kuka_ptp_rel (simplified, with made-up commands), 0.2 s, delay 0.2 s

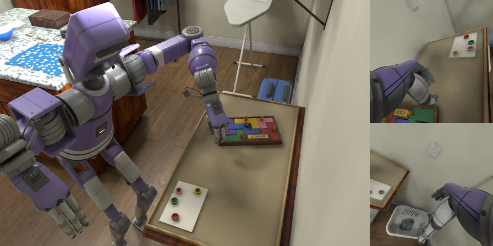R joints 116 87 -43 125 -86 98 -143, 378 -338 299, 0 0 -100, 100 0 0, 96, tips 15 -12 123, 21 106 124, 4 106 125, -13 107 122. L joints 140 81 -113 133 75 -53 29, 429 225 99, 0 0 -100, -87 49 0, 33, tips 15 -23 124, 23 -71 126, 6 -70 125, -10 -40 66. Torso joints 411. Base. Camera 818 -436 854, -47 58 -67, 81 59 -5

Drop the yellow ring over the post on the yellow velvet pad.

R: PTP_REL {A1 -0.05, A2 0.06, A3 -0.06, A4 -0.01, A5 -0.02, A6 -0.09, A7 -0.05}
L: PTP_REL {A1 -3.24, A2 -11.01, A3 3.05, A4 -2.57, A5 -3.76, A6 -1.40, A7 10.27}
